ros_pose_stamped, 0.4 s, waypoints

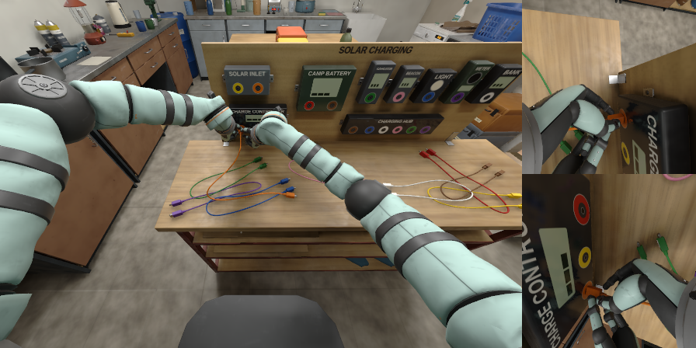R 679 65 98, 70 70 -13, -1 -17 -98, 7, tips 13 25 104, 14 53 105, 5 37 61. L 694 85 103, 75 -53 -39, 9 -50 86, 3, tips 13 -31 104, 13 -55 106, 6 -38 52. Base. Head 0 42. Camera 146 0 501, 64 0 -77, 0 -100 0
right_pose: {position: {x: 0.6788, y: 0.0651, z: 0.0985}, orientation: {x: -0.709, y: 0.247, z: -0.290, w: 0.593}}
right_gripper: {position: 0.0067}
right_thumb: {thumb_x: 0.0127, thumb_y: 0.0254, thumb_z: 0.1042}
right_index: {index_x: 0.0142, index_y: 0.0529, index_z: 0.1050}
right_middle: {middle_x: 0.0054, middle_y: 0.0366, middle_z: 0.0608}
left_pose: {position: {x: 0.6943, y: 0.0845, z: 0.1031}, orientation: {x: 0.798, y: 0.243, z: 0.337, w: 0.437}}
left_gripper: {position: 0.0033}
left_thumb: {thumb_x: 0.0133, thumb_y: -0.0306, thumb_z: 0.1036}
left_index: {index_x: 0.0126, index_y: -0.0551, index_z: 0.1060}
left_middle: {middle_x: 0.0056, middle_y: -0.0380, middle_z: 0.0524}
base: {forward: 0.0000, left: 0.0000, turn_left: 0.000}
head: {pan: 0.001, tilt: 0.741}

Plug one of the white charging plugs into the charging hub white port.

right_pose: {position: {x: 0.5917, y: 0.0033, z: 0.1308}, orientation: {x: -0.750, y: 0.073, z: -0.320, w: 0.574}}
right_gripper: {position: 0.0119}
right_thumb: {thumb_x: 0.0126, thumb_y: 0.0231, thumb_z: 0.1041}
right_index: {index_x: 0.0122, index_y: 0.0560, index_z: 0.1048}
right_middle: {middle_x: 0.0054, middle_y: 0.0366, middle_z: 0.0626}
left_pose: {position: {x: 0.6084, y: 0.1639, z: 0.2011}, orientation: {x: 0.808, y: 0.224, z: 0.342, w: 0.425}}
left_gripper: {position: 0.0092}
left_thumb: {thumb_x: 0.0123, thumb_y: -0.0229, thumb_z: 0.1041}
left_index: {index_x: 0.0127, index_y: -0.0557, index_z: 0.1047}
left_middle: {middle_x: 0.0056, middle_y: -0.0370, middle_z: 0.0582}
base: {forward: -0.0003, left: 0.0000, turn_left: 0.000}
